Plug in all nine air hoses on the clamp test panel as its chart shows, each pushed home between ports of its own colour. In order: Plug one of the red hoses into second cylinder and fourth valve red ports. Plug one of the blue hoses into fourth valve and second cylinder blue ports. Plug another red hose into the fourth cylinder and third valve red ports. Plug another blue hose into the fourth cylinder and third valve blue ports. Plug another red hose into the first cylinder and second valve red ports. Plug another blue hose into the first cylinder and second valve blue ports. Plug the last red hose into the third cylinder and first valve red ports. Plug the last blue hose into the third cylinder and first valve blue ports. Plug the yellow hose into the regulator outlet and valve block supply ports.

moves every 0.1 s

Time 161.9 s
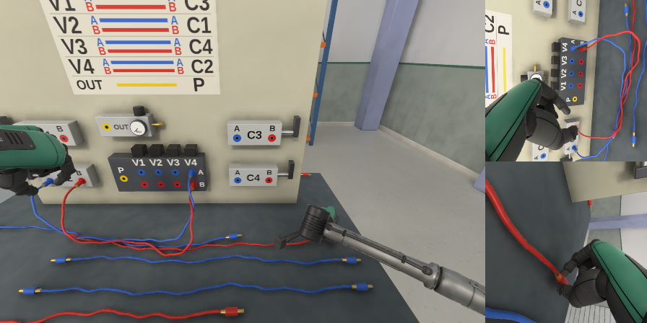C527 R564621359561579502500498600000t513537624i518560625m506544565r490540557l479540552e597575275 L416551322451579536441500419010t515471625i515435625m506456574r490460566l479461559e372530223 E500522

R519480498t504516494i501483493 L517502502500496500500
R527476498m500501498r500502499l500501499 L520503503500494500500
R531477497 L522505503500493500500
R534478496499500499500 L524505504500494500500
R536480495499500498500 L524505504500494501500
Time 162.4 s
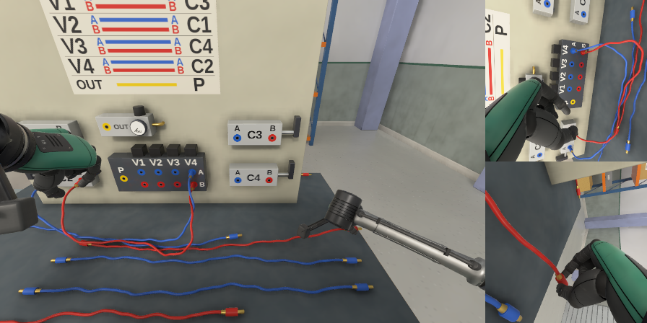C527 R578610357561579502499498600002t514536624i516559625m506545562r490543556l478542551e607569269 L426553323448579531449501414010t515471625i515435625m506456574r490460566l479461559e376554249 E500522

R537483495500501497500 L524506505500494501500
R537484495500501496500 L523507506500494500500
R536483494500500496500 L522508507500494500500
R534479494500500497500 L522509507500494500500e518503526
R532476494499501497500e514483486 L522508507501494500500e516497523
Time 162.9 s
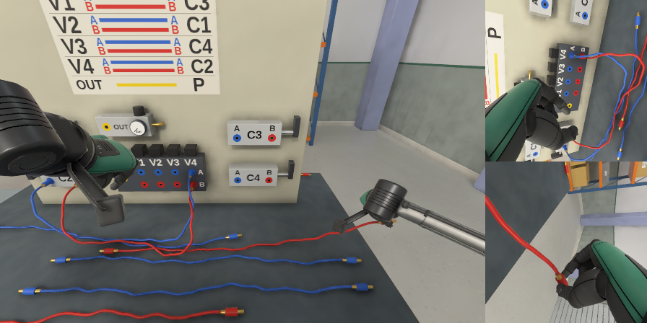C527 R597600354566575502500498600002t514536624i516559625m506545562r490543556l478542551e616562260 L438557326445579525459500409010t515471625i515435625m506456574r490460566l479461559e387559266 E500522

R530474494499501496500e512483488 L522508506501494500500e515493521
R527471495500500496500 L522509506500494500500e515492520
R525470495500500497500 L522509507500494500500e517492520
R525468495500500497500 L522508507500494500500e516492519
R524468494500501496500 L522508506500495500500e517492518
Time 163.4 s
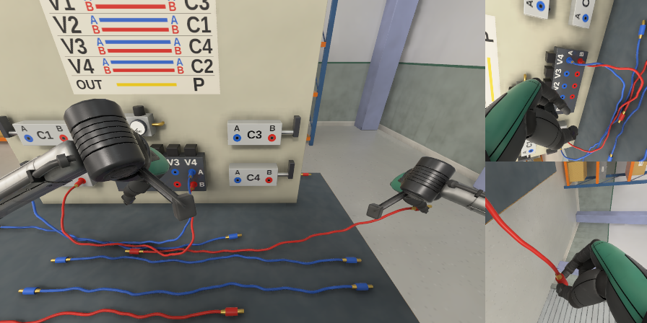C527 R612585352571571501500498600002t514536624i516559625m506545562r490543556l478542551e621554254 L450561330442579519470501405010t515471625i515435625m506456574r490460566l479461559e395555277 E500522

R523466494500501496500 L522508506501494500500e517487517
R522467494499500497500 L522508506501494499500e515481515
R521465495499500497500 L522507506500494499500e514477514
R520466495500501496500 L522507505500495500500e517477514
R520465495500501496500 L522506505500495500500e520478514
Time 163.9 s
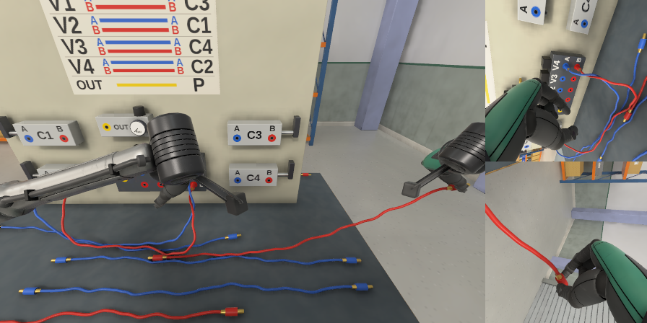C527 R624567349575566500501499600002t514536624i516559625m506545562r490543556l478542551e623548250 L461566333440579513480501402010t515471625i515435625m506456574r490460566l479461559e404546286 E500522

R520465495500500497500 L523506506501494499500e521480513
R519464495500500497500 L523505506501494499500e523481512
R518464495500500496500 L523504505501494500500e524482511
R517464494500500496500 L523505505500494500500e527486511
R518464495500501496500 L523506505500494499500e525488509
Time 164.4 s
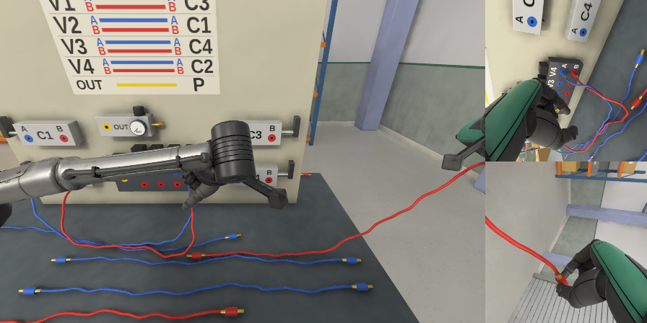C527 R634547346580561500501499600002t514536624i516559625m506545562r490543556l478542551e624544248 L473569336439579507492502400010t515471625i515435625m506456574r490460566l479461559e417536292 E500522

R518464495500501496500 L522507505500495499500e527491508
R516464495500500497500 L522507505501495500500e527493507
R514467495500500498500 L519509504500496500500e523492505
R513471496500500498500 L514510502500498499500e515489502
R510478497 L508509501500499499500e510493501
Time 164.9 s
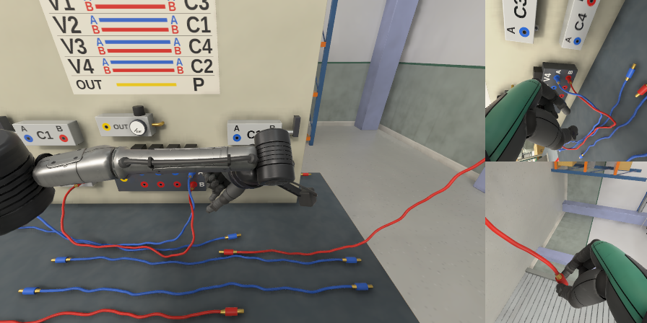C527 R643530344582557499501499600002t514536624i516559625m506545562r490543556l478542551e623541250 L483574338439579501500502400010t515471625i515435625m506456574r490460566l479461559e429531295 E500522

R506484498 L504507501e504495500
R502492499 L501505500
L500501500
hold
hold
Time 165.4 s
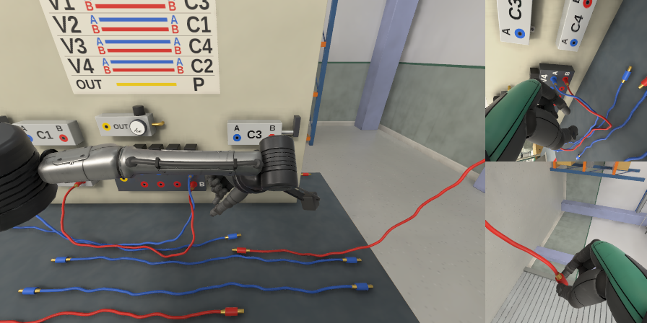C527 R644526343583556499501499600002t514536624i516559625m506545562r490543556l478542551e623540251 L485576338439579501500502400010t515471625i515435625m506456574r490460566l479461559e431530295 E500522

hold
hold
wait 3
R502494501 L508505502e510496501
R505489504500500499500 L516511505e519495502
R508483507500500497500 L522518508e524501503
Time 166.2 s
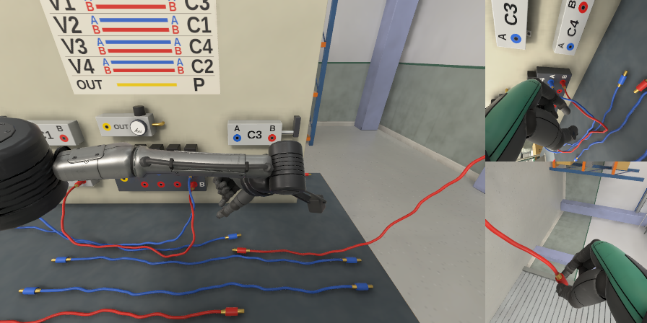C527 R646523345583555499502499600002t514536624i516559625m506545562r490543556l478542551e623540253 L489579340439579501501502400010t515471625i515435625m506456574r490460566l479461559e435529296 E500522

R508479508500500497500t502517494 L524524509e527510504
R499477508500500498500 L526526509e528513503
R488479507500500498500t502521492i504480492 L527524509
R477485506500500499500t502519493i503481493r499501500 L528523509
R469492505t502517494i502483494 L528524509e529526499
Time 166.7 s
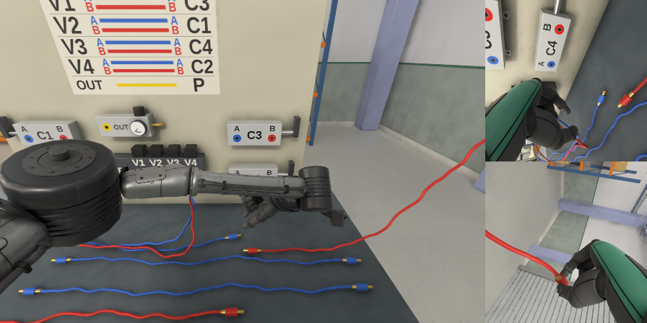C527 R641513349585553499501499600001t513536624i516559625m506545562r490543556l478542551e618537261 L503592345439579501501502400010t515471625i515435625m506456574r490460566l479461559e450535297 E500522

R465496505 L526526509e528535498
R465499504500500501500t504517494 L521529508e524537496
R465500504 L515529505e517532494
R465500504500500501500 L509527503e511527494
R465501503500500501500 L504522501e506521496
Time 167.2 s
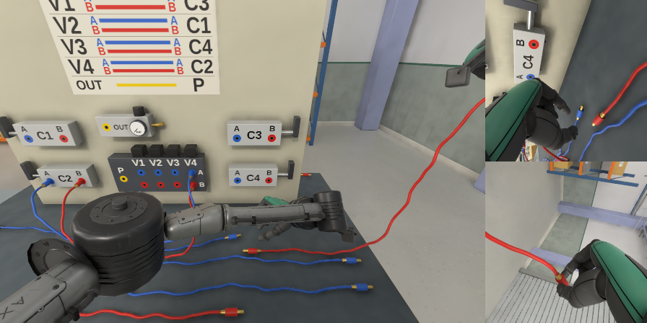C527 R624513351584554500501499600002t514536624i516560625m506545562r490543556l478542551e613536268 L512605348439579501501502400010t515471625i515435625m506456574r490460566l479461559e462552295 E500522

R465503503 L501516500e502515497
R465503504500500501500 L500508500e500508499
R465503504
R468504504500500501500
R473503503
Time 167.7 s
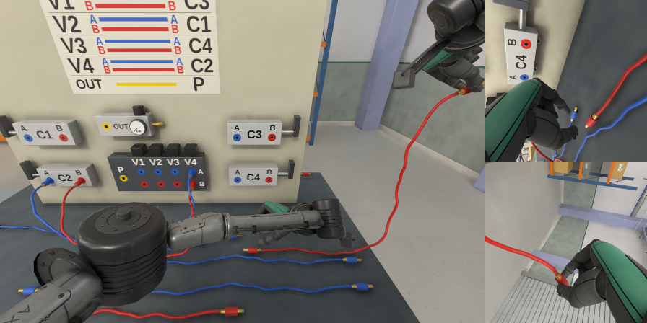C527 R604515353583556500501499600002t514536624i516560625m506545562r490543556l478542551e607536276 L512609348439579502500502400010t515471625i515435625m506456574r490460566l479461559e462556294 E500522

R480502502499501501500
R487501501
R493500500500500501500
R498500500
hold
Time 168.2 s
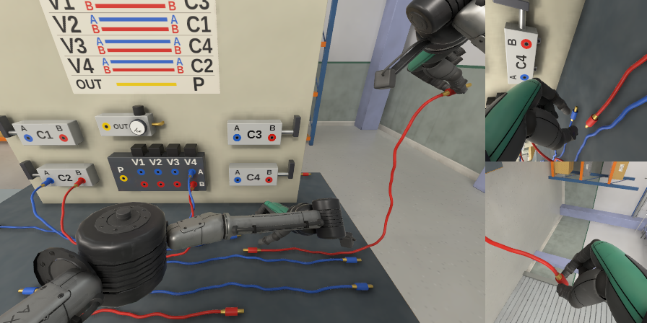C527 R599515353583556499502499600002t514536624i516560625m506545562r490543556l478542551e604536279 L512609348439580502500502400010t515471625i515435625m506456574r490460566l479461559e462556294 E500522

R500500500
hold
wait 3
L509507500500501500500e510508495
L516517501500502501500e518515490
L513527500500502501500
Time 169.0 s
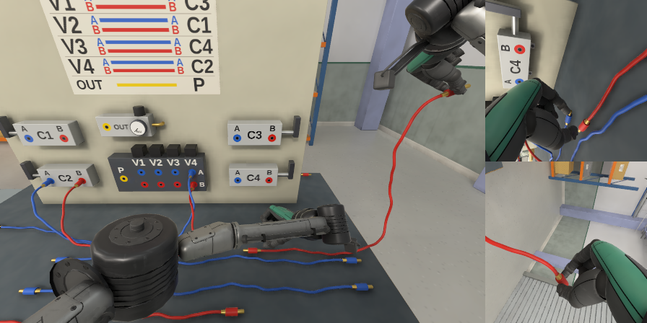C527 R599516353583556499501499600002t514536624i516560625m506545562r490543556l478542551e604536279 L516614348439579502499502400010t515471625i515435625m506456574r490460566l479461559e466559292 E500522

L505532500
L500525500e502518493
L499515500e501515494
L499506500
hold
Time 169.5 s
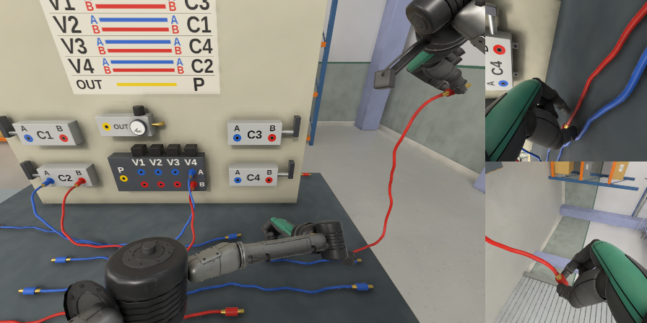C527 R599516353583556499501499600002t514536624i516560625m506545562r490543556l478542551e604536279 L517623348439579503498502400010t514471625i515435625m506456574r490460566l479461559e469566289 E500522

hold
L500501500500501500500t502500500
Lt502501500
hold
L499500500t503501500
L500499500
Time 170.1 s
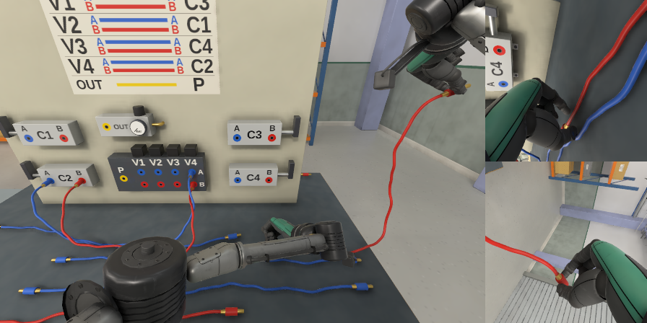C527 R599516353583556499501499600002t514536624i516560625m506545562r490543556l478542551e604536279 L517623348439579503497502400010t514471624i515435625m506456574r490460566l479461559e469566289 E500522

L497499500
L492499499t503500500
L487500499
L485500500
L484500500
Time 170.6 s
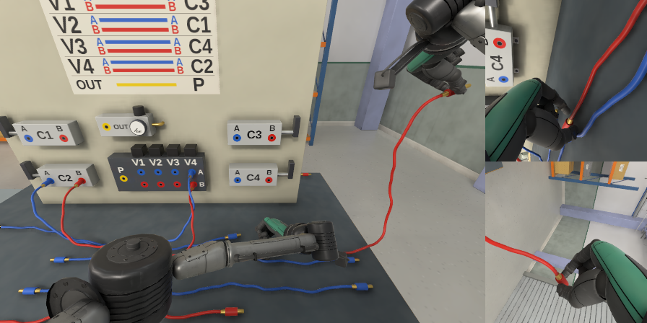C527 R599516353583556499501499600002t514536624i516560625m506545562r490543556l478542551e604536279 L512623348439579503497502400010t516471624i515435625m506456574r490460566l479461559e464567291 E500522

L484500500
L488501501t500501500
Rt504516494 L494503501
hold
Lt500501501
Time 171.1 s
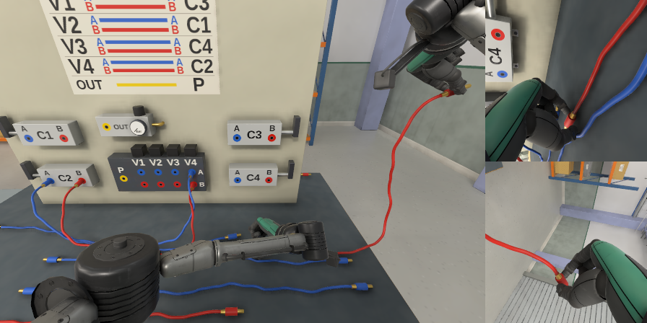C527 R599516353583556499501499600002t514536624i516560625m506545562r490543556l478542551e604536279 L508623348439579503497502400010t515471624i515435625m506456574r490460566l479461559e458567292 E500522

hold
hold
hold
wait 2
Lt502502500
Lt502498500i500502500
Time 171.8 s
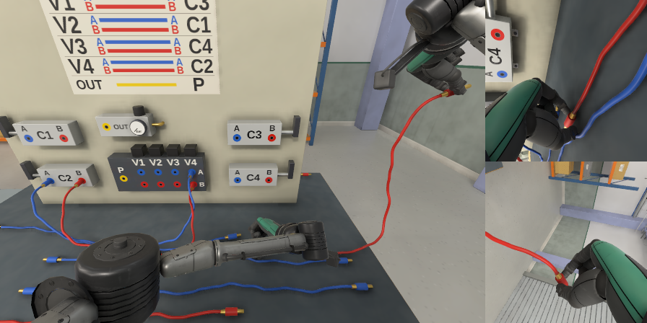C527 R599516353583556499501499600002t515536624i516560625m506545562r490543556l478542551e604536279 L508623348439579503497502400010t514471624i515435625m506456574r490460566l479461559e459567292 E500522

L499502499t501495500i500504500
hold
L500503500t501495500i500504500
Lt501495500i500505500
L500502500t502494500i501505500
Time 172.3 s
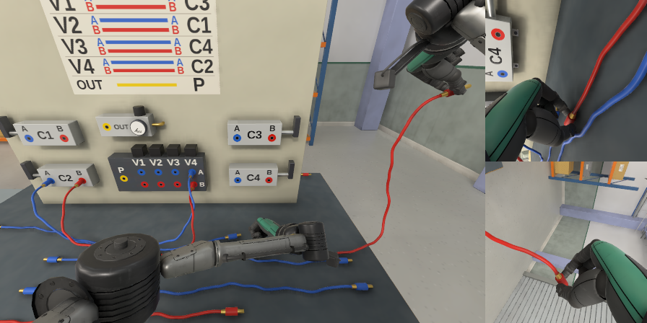C527 R599516353583556499501499600002t515536624i516560625m506545562r490543556l478542551e604536279 L508623348439579503497502400004t514467625i515439626m506456574r490460566l479461559e459567292 E500522

Lt502494498i501505498
Lt503485494i503515494m500500498r500499498l500499498
Lt504476489i505524489m500500497r500500497l501500497
Lt504474489i505526488r500500497l501499497
Lt504476490m500500497r500500497l501499498
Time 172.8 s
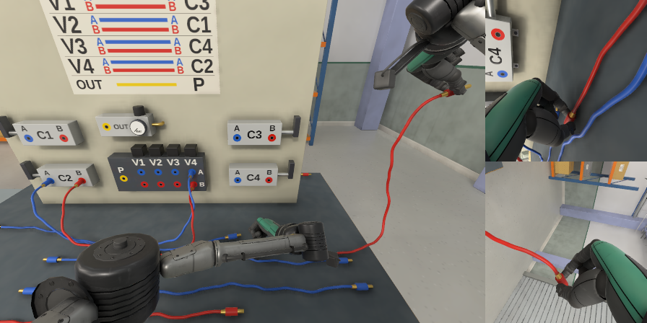C527 R599516353583556499501499600002t515536624i516560625m506545562r490543556l478542551e604536279 L508623348439579504497502400000t514463624i516440625m506456572r490460563l479460556e459567291 E500522

Li505525489m500500497r500500497l501499498
Rt502516495i503483493m500500501 Lt504470486i506531484m500500497r500500497l500500498
L500501499t505467483i507534481m500500497r500500497l500500498
L500500499m500500497l500500498
L500498499t505467483i507535481m500500497r500499497l500499498
R498501499 L500496500t506467483m500500497l500499498
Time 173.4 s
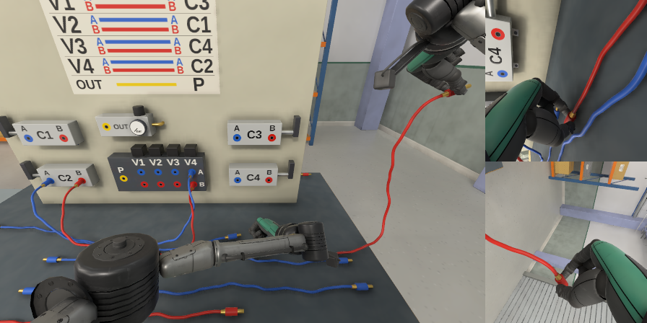C527 R599516353583556499501499600002t514535624i516559625m506545563r490543556l478542551e604536279 L508623348439579503497502400000t514463623i516440625m506456566r490460559l479460553e458567291 E500522

R492504498 L500491500t505471486i506531484m500500497r500499498
R485507496500498500500 L500486499500501500500t504478491i504524490m500500497r500499498l500499498
R479510494499494501500 L498477499500506500500t504485495i503517494
R476511493498489502500 L494470498500511500500m500499498r500499499e475484509
R474513492497485503500t502519494 L490465496500514499500m500499499r499498499e466481509
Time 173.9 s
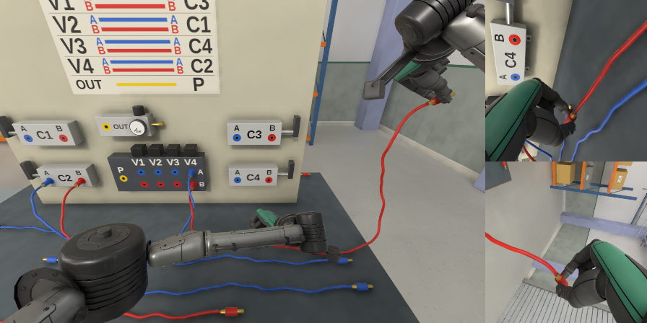C527 R591520351582557506493501600002t514535624i516559625m506545563r490543556l478542551e604538279 L507614348439579509489502401001t514464624i517440625m506456563r490458556l478458550e452563294 E500522

R473514491496483504500 L488465495499517500500t503480492i502521491e462482507
R473514491496482504500t503522491i504480491 L484466495499518500500t504475490i503525489e458483504
R474514491497482504500t503525489i504476489 L481468494499518500500t505472488i505528487m500500501e457483501
R474514491497482504500t504529487i505472487e507507492 L478469494499518500500t505469485i506531484l500500501
R475515491496482504500t506531485i503469483e508507491 L475471493499519500500t506466482i507534481
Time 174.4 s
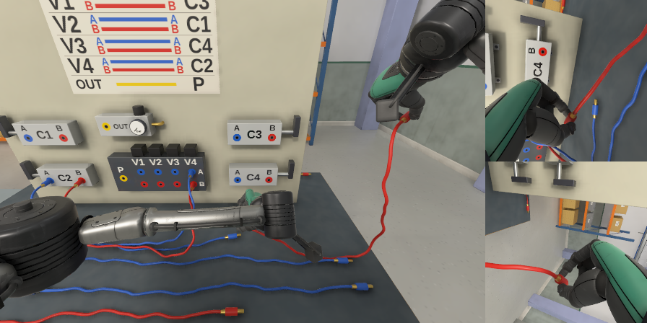C527 R578527348574562526464504593000t513537624i520559625m506545563r490543556l478542551e608543275 L499598346445579525461502408001t514464624i516441625m506455562r489457555l478458550e430554295 E500522

R474514491496481504500t509533483i504466480 L473473493499519500500t506465482
R474515492496482504500t511534483 L472475493499518500500t506466483
R474514493497482503500i507466481 L472474493499518500500
R475514493497482504500 L471475493499518500500
R475514492496482504500 L471475494499518500500
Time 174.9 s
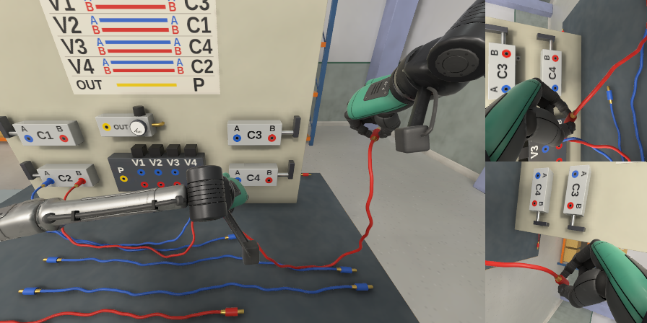C527 R562536344556569546432507573000t512537624i516559625m506545563r490543556l478542551e610548272 L484583342458580543429501429000t514463624i516441625m506455563r489457556l478458551e404547286 E500522

R475514491496482504500 L471474494498518499500
R475515492496482504500 L471474494498519499500
R475515492497481503500 L471475494499519500500
R475514493497481503500 L472475493499518500500
R475514493496482504500 L472474493498518500500
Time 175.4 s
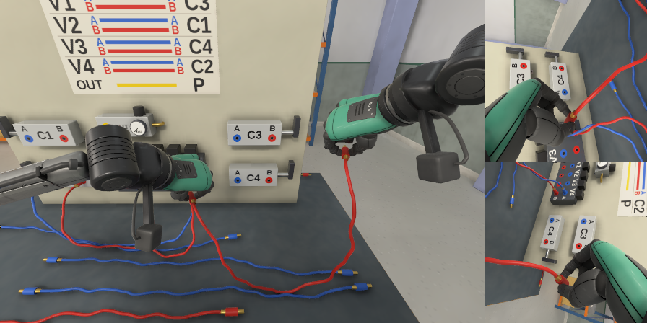C527 R549543340537574556413506549000t512536624i516559625m506545563r490543556l478542551e611554270 L471571339473580553411500454000t514463624i516441625m506455563r489457556l478458551e385542268 E500522

R472515493496482504500i507467482 L470474494498518500500
R468516496497483504500t510533483i506469483 L466476497499517499500
R462518503497484503500t510530486i506471486 L459483505499515499500
R460523511497485503500t509526489i505475489m500500499 L455494515499513499500
R465529521497485503500t506518493i503483493r500500499 L462511527499512500500
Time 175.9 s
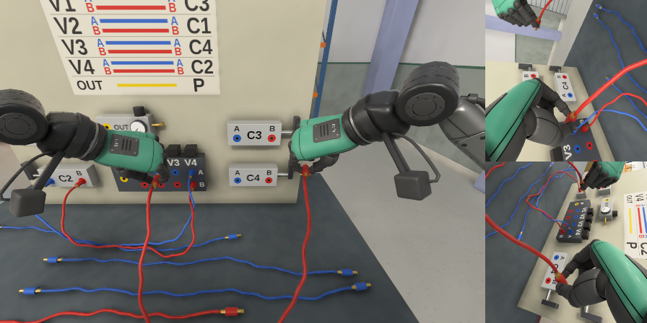C527 R531552340514579559402503519001t516536624i516559625m506545563r490543556l478542551e605560275 L454559339490581558401500483000t514463624i516441625m506455563r489457556l478458551e376541253 E500522

R475534529498487502500t502519493i503482493 L474526535499511500500e504506509
R486537535499491502500t500523491i504478491 L487534538499508500500e508507518
R495538537499495502500t500526489i505474488 L495537537499505500500
R499538537500497501500t501530486i506471485 L499539535
R500537537t502533483i506467482m500500501r500500501 L500540534
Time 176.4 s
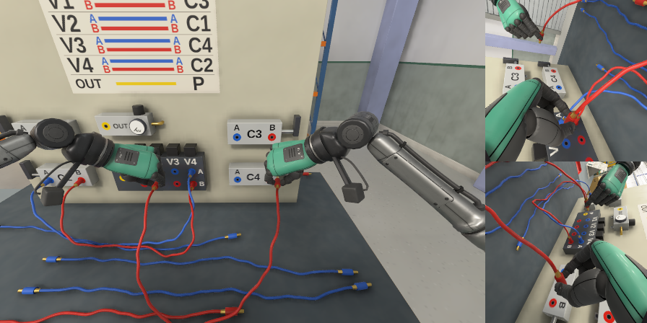C527 R521572357501582558400500501001t517536624i516559625m507545562r490543555l478542550e596568279 L444576358499582557400501498000t514463624i516441625m506455563r489457556l478458551e381545261 E500522

R501538538t503535482i507466481 L500540534
R501536538 L500538535
R501530537 L501531534
R502523533t502534482 L501524530
R502515525 L501516524
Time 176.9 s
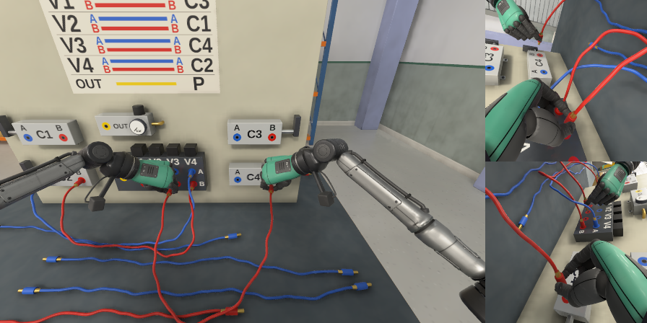C527 R520589375500582558400500501001t517537624i516559625m507545563r490543556l478542551e587571283 L444593375499582557400501498000t514463624i516441625m506455563r489457556l478458551e391553273 E500522

R501508517 L501509516
R501502508t502533483 L501503507
Rt500526489i505473487m500500499r500500499 Lt507470486i506530484l501500500
R501499500t499518493i504480492r500501498l500501499 Lt505478491i504523489m500500499l500500499
Rt498515494i503483493r500500499l500501500 Lt505485495i503517494
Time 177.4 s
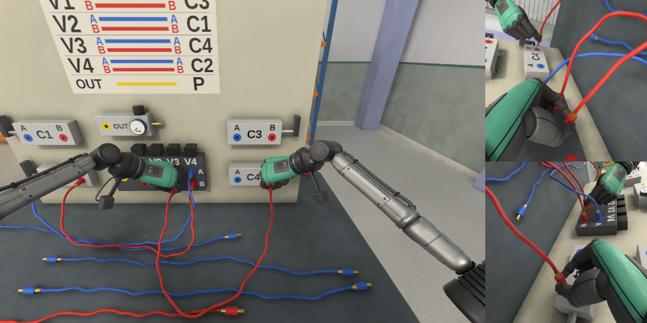C527 R521592381500581558400500501001t516536624i517559625m507545562r490543555l478542550e583571285 L444596381499582557400500498001t514464624i516441625m506455563r489457555l478458551e394555277 E500522

Rt500516494 Lt504485495i503516494
Rl500500501 Ll501500500
L500500500
Rt504517494i502484494m500500501
R501497501498498500500 L500499502
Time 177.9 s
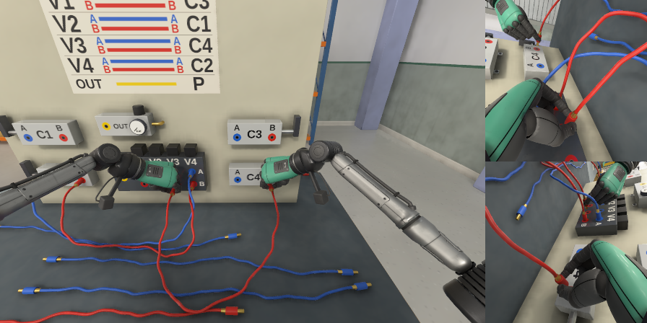C527 R521592381501581558400500501002t513535624i516559625m507545562r490543555l477542551e583571285 L444597381499582557400500498002t515465624i516441625m507455562r489457555l478458550e394555277 E500522

R501493503495495500500 L500499506501501500500
R500492505494494500500 L500499508
R500496506 L500500507e506496506
R500498505 L500499506
R500499505 L500499505
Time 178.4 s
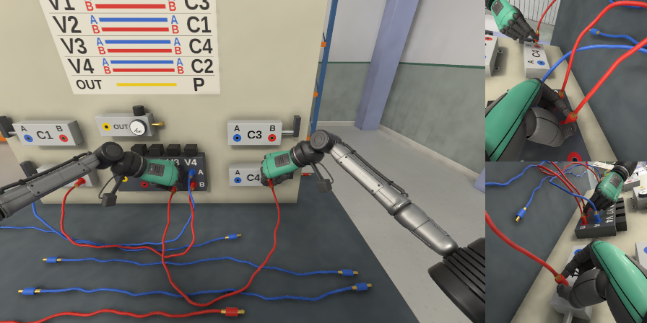C527 R521591384497585553400500495002t513535624i516559625m507545563r490543555l477542551e579567289 L444597384499581558400500498002t516465624i516441625m507455562r489457555l478458550e397554279 E500522

R500500503 L500500504t501484494m500500501l500500501
L500500503t501480492i503520491
R500500501 Lt501476490i504523489
Lt501473488i504526487
Lt502469486i506529486
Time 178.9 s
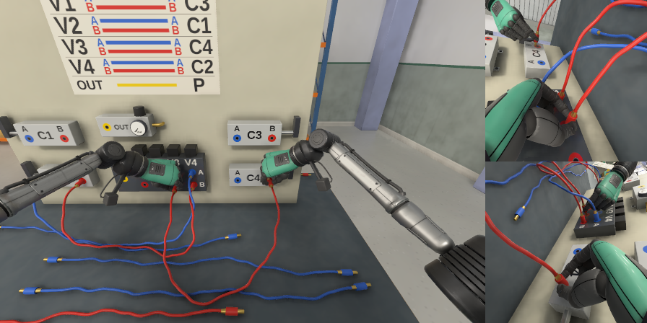C527 R521590385497585553400500495002t513535624i516559625m507545563r490543555l477542551e578567290 L444597385500582558400500499001t517465624i516441625m507455563r489457555l477458551e398554280 E500522

Lt502466483i507532483
L499500502t502465482i507533481
R500501496 L499500498
R500501492t505517494 L499500493i507534481
R500500493 Lt502468485i506531484
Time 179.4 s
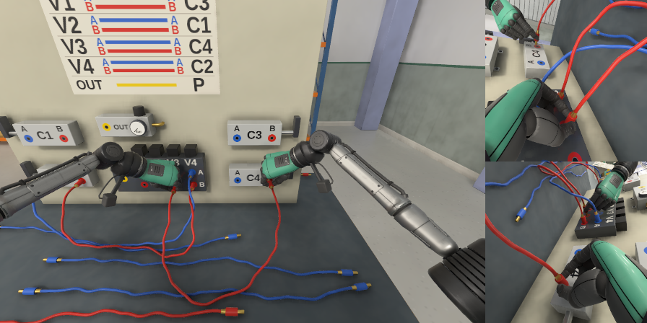C527 R521591383497585553400500495002t513535624i516559625m507545563r490543555l477542551e580568288 L444597384499581558400500498001t516464624i516441625m507455563r489457555l477458551e396554279 E500522

L500499496t502476490i505524489m500500499l501500499
Lt502484494i503517493
Li503516494
hold
Rt502517494 Ll500500501
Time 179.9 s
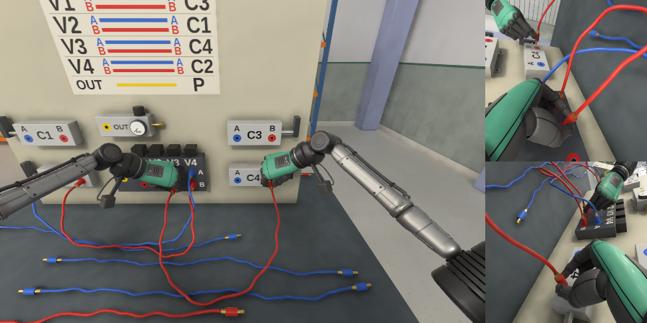C527 R521591382497585553400500495002t515535624i516559625m507545563r490543555l477542551e580568288 L444597383499581558400500498001t513465624i516441625m507455562r489457555l478458550e396554278 E500522

hold
hold
hold
hold
R501502503
R501503507 L500500500
